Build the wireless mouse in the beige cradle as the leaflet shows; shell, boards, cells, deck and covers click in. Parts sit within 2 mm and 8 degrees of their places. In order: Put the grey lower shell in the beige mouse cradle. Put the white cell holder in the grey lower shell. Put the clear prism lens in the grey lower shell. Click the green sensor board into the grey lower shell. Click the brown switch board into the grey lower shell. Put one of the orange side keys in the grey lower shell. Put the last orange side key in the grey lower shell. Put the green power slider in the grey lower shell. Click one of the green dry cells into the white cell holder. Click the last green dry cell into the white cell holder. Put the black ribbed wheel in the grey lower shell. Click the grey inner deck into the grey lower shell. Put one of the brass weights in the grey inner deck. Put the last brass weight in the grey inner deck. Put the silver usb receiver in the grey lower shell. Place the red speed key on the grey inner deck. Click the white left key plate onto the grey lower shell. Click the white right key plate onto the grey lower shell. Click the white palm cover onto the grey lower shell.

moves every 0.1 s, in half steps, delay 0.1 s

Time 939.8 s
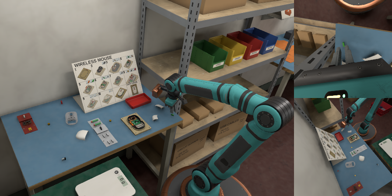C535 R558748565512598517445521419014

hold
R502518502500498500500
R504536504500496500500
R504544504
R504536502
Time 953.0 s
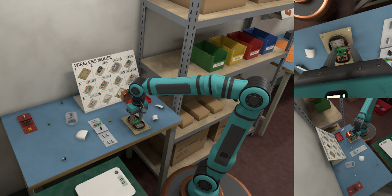C535 R507746532500600500418500443043

R512512497
R504506500
R502500500
hold
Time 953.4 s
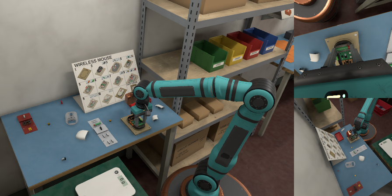C535 R510748531500600500418500443043

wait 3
R500500498
R500504498
R500506498
R502506500
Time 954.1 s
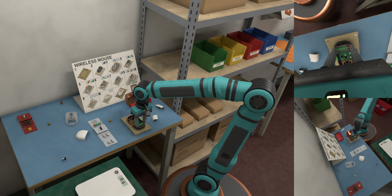C535 R510749531500600500418500443043

R502506500
R502506500
hold
hold
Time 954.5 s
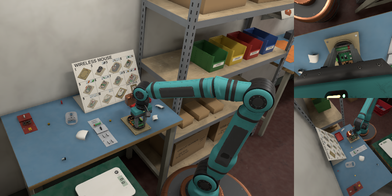C535 R510750531500600500418500443043

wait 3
R502500498
hold
hold
R500500500500500500510
R500500500500500500506
hold
